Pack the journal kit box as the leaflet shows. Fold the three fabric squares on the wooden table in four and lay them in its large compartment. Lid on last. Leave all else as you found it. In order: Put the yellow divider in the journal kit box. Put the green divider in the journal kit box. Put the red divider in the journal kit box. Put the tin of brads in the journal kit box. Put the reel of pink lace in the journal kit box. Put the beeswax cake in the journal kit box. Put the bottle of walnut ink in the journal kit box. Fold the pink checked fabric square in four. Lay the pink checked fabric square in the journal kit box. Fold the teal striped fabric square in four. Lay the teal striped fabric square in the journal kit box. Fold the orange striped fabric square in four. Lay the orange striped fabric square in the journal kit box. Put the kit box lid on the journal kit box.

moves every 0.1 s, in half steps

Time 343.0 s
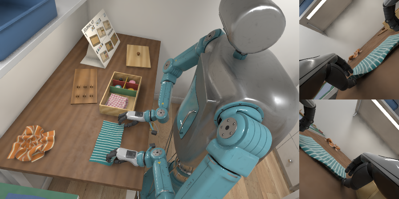C544 R490706409446584505416446508019t515530624i521564626m504563625e550649470 L485707356446584505584554492018t515470624i521437625m504436625e538650285

R503496500499500499500t500495500i500505500m500505500 L503496500t500506500i500494500m500494500
R506492500498500496500m500506500 L508490500500500497500
R514484499500500492500t500495500i500505500 L514482499500500492500
R517476499499500489500 L517474499499500486500
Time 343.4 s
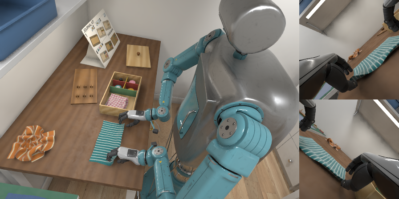C544 R492704409450586505414450508029t515525624i521569626m504569625e551649471 L487704356449586505586551492029t515475624i521431625m504431625e538649284

R511470499498502482500e488482516 L510468498499500480500
R500466500497502476500 L501466499497500476500
R490464502499500472500 L490464499497500473500e470476489
R485464502498500469500 L485464502498500469500
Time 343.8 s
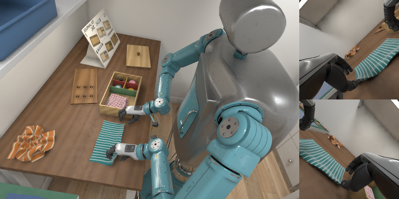C544 R493697409466594503406466509030t515524624i521570626m504569625e547644475 L487697356466594503594534491030t515475624i521431625m504430625e535645281

R484466499496500469500 L480466504497500468500
R486472498497498470500t500498500i500502500m500502500 L480472504497502470500t500503500i500497500m500497500
R490478496500486479500t500492500i500507500m500508500 L479478508496512480500t500509500i500491500m500492500
R494484495502476489500t500487500i500512500m500513500 L478484510497524489500t500513500i500488500m500488500
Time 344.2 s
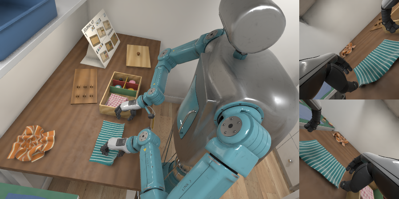C544 R491692408484599501401484503039t515520624i521574626m504574625e542639477 L484692357483599502597517485040t515481624i521425625m504425625e528640280

R495488493501470493500m500510500e487470523 L474488511498530493500
R497492492500470494500e486470522 L471492511497530494500i500495500
R498496493503470494500e488472519 L471496511497530494500
R500496492503470494500 L472496513497530494500
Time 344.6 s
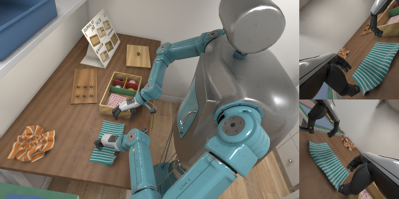C544 R490690406488599500403488481056t515511624i521582626m504582625e539633481 L478690360488599503592512463055t515489624i521418625m504418625e523634278

R498496490503470494500 L471494511497530494500
R498496490501470493500 L471496511497530494500
R497496492501470493500 L469496513497530494500e470466503
R497494492500470494500 L471494514498532493500e468464506
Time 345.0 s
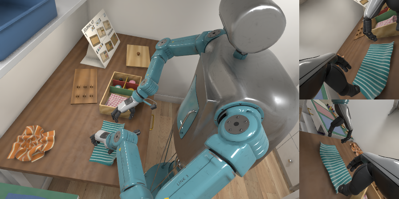C544 R490689404493600499409493460056t515511624i521582626m504582625e537628484 L472689363493600502582507443056t515489624i521418625m504418625e517628279

R497494492501468496500 L471494514498532493500e468466509
R500496492503468494500 L472494513498530496500e469468513
R497494492503470494500 L472494513498528496500
R498494490503474494500 L474496511497528494500
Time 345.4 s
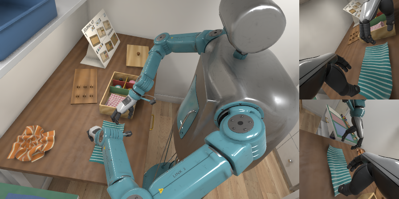C544 R490688402497600499420497440056t515511624i521582626m504582625e533622485 L466688366497600501567503426056t515489624i521418625m504418625e510621281

R500496492501478496500 L478496510497524494500
R500498494501482496500 L482496508498518496500
R500498497501486496500 L489496506500512497500
R499498499500492497500 L492498503500508500500
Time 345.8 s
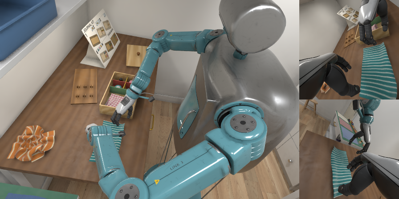C544 R490688401500600500428500431056t515511624i521582626m504582625e530618484 L463688367500600500557500418056t515489624i521418625m504418625e506616285

hold
R500500500
hold
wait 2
R500502497500496500500 L501502501500502500500
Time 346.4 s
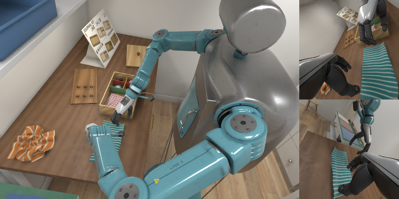C544 R490688401500600500429500430056t515511624i521582626m504582625e530617484 L463688367499600500556500417056t515489624i521418625m504418625e506616285

R500504494500494500500 L502502504500506500500
R498504490500490500500 L502504510499510499500
R499508486500484500500 L502508515500516500500
R496510480500478500500e476484481 L504510520500522500500
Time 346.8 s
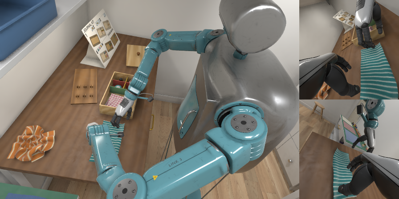C544 R490689399500600500436500423056t515511624i521582626m504582625e528617483 L463689370500600500548500412056t515489624i521418625m504418625e505616287

R496512475500474500500e470480476 L505512524500526500500
R496512472500472500500 L506514527500528500500
R497514473500470500500 L506514529500530500500
R496512472500468500500 L507514528500532500500
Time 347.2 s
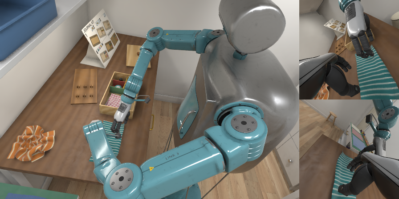C544 R489692393500600500454500411056t515511624i521582626m504582625e522612477 L464692375500600500529500404056t515489624i521418625m504418625e502616293

R496512472500470500500 L507514528500532500500
R496514472500470500500 L506514527500532500500
R496514472500470500500 L506514527500530500500
R494514473501470501500 L507514528500530500500
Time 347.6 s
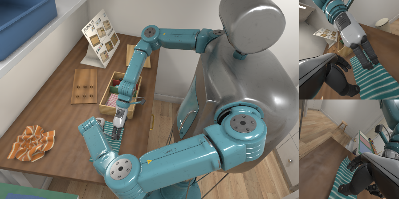C544 R488695387500600500475500403056t515511624i521582626m504582625e515607467 L466695381500600500506500400056t515489624i521418625m504418625e501619301

R496516475500470500500 L506516527500530500500
R499524480500478500500 L505524521500524500500
R499530486500486500500 L504532514500514500500
R498532493 L500534506500506500500
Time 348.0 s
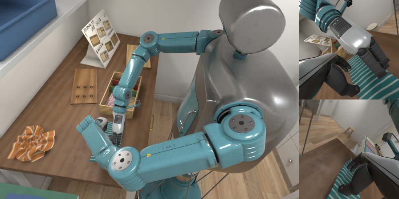C544 R487700383500600500489500401056t515511624i521582626m504582625e514612461 L467700385500600500491500400056t515489624i521418625m504418625e502624309

R500530497 L500530500e505512518
R500524500 L500522500e503506511
R500514500 L500514500e502504507
R500506500 L501508501
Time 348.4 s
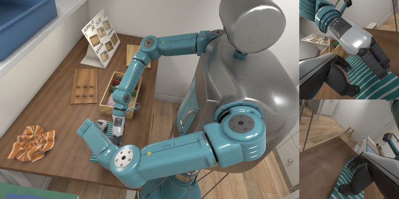C544 R487705383500600500489500401056t515511624i521582626m504582625e515616459 L467705385501600500491500400056t515489624i521418625m504418625e502626312

R500502500 L500502500
hold
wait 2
R500502500 L500502500
R500504500 L500504500
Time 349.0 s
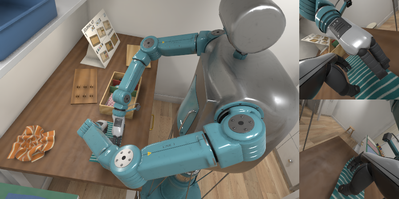C544 R487705383500600500489500401056t515511624i521582626m504582625e515616459 L467705385500600500491500400056t515489624i521418625m504418625e503626312

R500508500 L499508501
R500510500 L499510501
R500512500 L500512500
R500512500 L499512499
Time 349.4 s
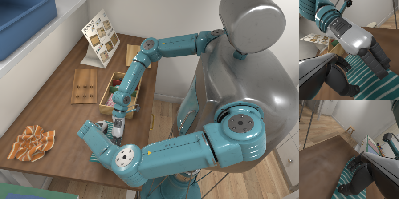C544 R487707383500600500489500401056t515511624i521582626m504582625e516618458 L467707385500600500491500400056t515489624i521418625m504418625e503628313

R500512500499498499500 L500512500
R500512500 L500512500
R499510501 L500510500
R500508500 L500508500
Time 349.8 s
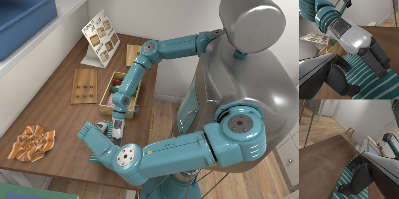C544 R487709383500600500489500401056t515511624i521582626m504582625e517621458 L467709385501600500491500400056t515489624i521418625m504418625e504629315

R500504500 L500504500500500503500
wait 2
Rt501501500m500501500 Lm500500501
Ri500501499
R500504500 L499504499
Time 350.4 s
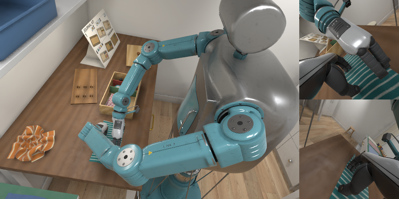C544 R487710383500600500489500401056t515511624i521582625m504582625e517621458 L467710385499600500491500400056t515489624i521418625m504418625e504629315

Ri500501500 L499506499m500499500
R500506500 L500506500
L500508500
R501508501i500499500 L500508500499500499500
Rt500502500m500500501 Lt500498500i500501500m500500501
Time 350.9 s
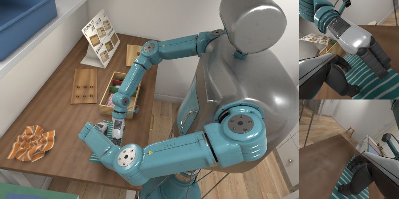C544 R487710383500600500489500401057t515511624i521582625m504582625e517622458 L467710385499600500491500400056t515489624i521418625m504418625e504630315

R501506501t500507500i500496500m500499500 Lt500494500i500503500m500501500
Rt501516498i500490499m500495499 Lt501486499i500509499m500504500
Rt502525496i500485498m500492499 Lt501479497i500513498m500507499
Rt502523496i500486498m500491499 Lt501481497i500512498m500507499
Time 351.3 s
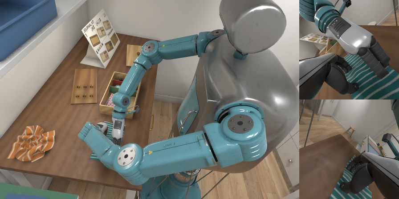C544 R487710383500600500489500401037t515524623i521574625m504577624e517621458 L467710386499600500491500400039t515478623i521426625m504422624e504630315

Ri500490499m500492500 Lt501487498i500509499m500507500
Rt500502500i500495500m500495500 L500506497t500497500
Rt499497502i500498501m500497501 L500508497t500503501i500502501m500503501
R500506500t499495503i500500501m500498501 Lt499505502i500500501
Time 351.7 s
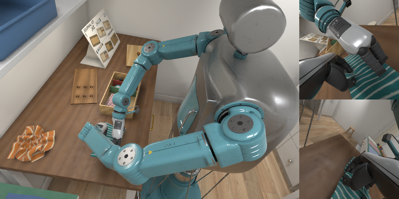C544 R487710383500600499489499401018t516534622i521566624m504569624e517622458 L467710386499600500491500400021t516468622i521434624m504430624e504630316

Rt499495502 Lt499505502m500501501
R500508503t500497501m500498501
Rt500496501i500502501m500500501 Lt500504501i500498501m500500501
Rt499492501i500506501m500503501 Lt500507501i500495501m500497501
Rt499488502i500509501m500507501 Lt499510501i500492501m500495501
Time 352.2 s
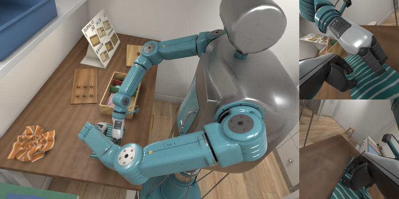C544 R487710383500600499489499401023t515530623i521567625m504568625e517622458 L467710386499600500491500400026t516473624i521433625m504430625e504630316

Rt499488501i500509500m500507500 Lt499510501i500492501
R500508503t500488501i500508500m500507500 Lt500509501i500492501m500495501
Rt500489500i500506500m500505500 Lt500508501i500493501m499496501
Rt500490501 L501508499t500507501i500493501m499496501
